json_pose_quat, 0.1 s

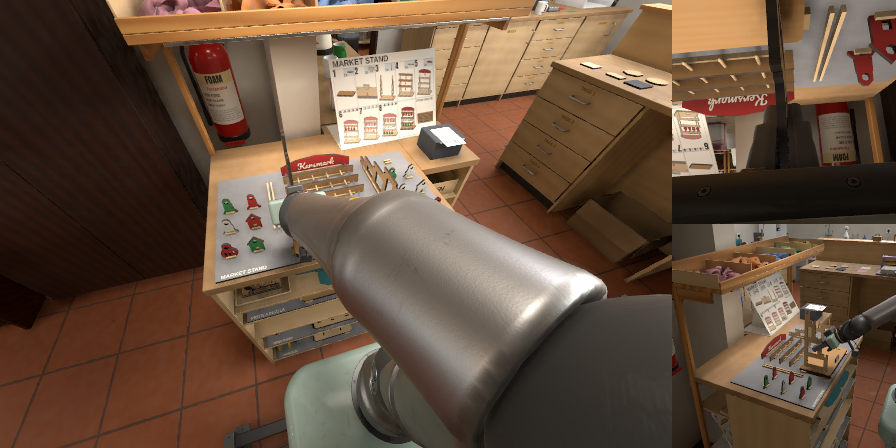R 437 106 129, 78 0 -63, 0 100 0, 6. Base. Camera 6 129 550, 62 -18 -76, -28 -96 0
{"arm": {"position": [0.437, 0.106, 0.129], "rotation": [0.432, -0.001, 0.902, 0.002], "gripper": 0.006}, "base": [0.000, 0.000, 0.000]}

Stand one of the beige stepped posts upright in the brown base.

{"arm": {"position": [0.437, 0.105, 0.128], "gripper": 0.023}}
